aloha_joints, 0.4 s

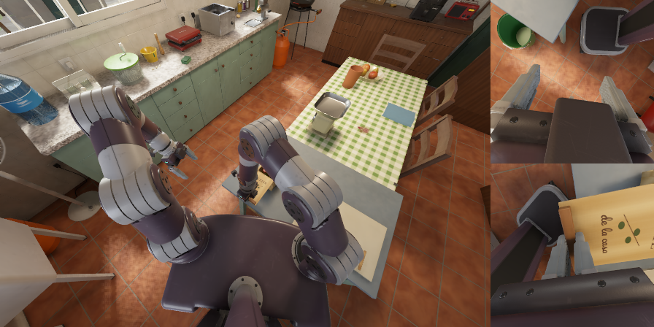R joints -42 45 22 109 -1 5 164, 300 30 161, -1 -1 -100, 86 -52 0, 13. L joints 33 19 34 96 24 49 -149, 360 301 306, -5 -40 -92, -99 14 0, 94. Torso joints 866. Base. Camera 11 10 947, 52 6 -85, 11 -99 0
[0.570, 0.334, 0.593, 1.674, 0.416, 0.856, -2.604, 1.00, -0.739, 0.785, 0.377, 1.911, -0.014, 0.080, 2.865, 0.14, 0.866, 0.000, 0.000, 0.000]

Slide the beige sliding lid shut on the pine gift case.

[0.570, 0.335, 0.593, 1.674, 0.416, 0.856, -2.604, 1.00, -0.738, 0.814, 0.385, 1.888, -0.029, 0.063, 2.878, 0.00, 0.866, 0.000, 0.000, 0.000]
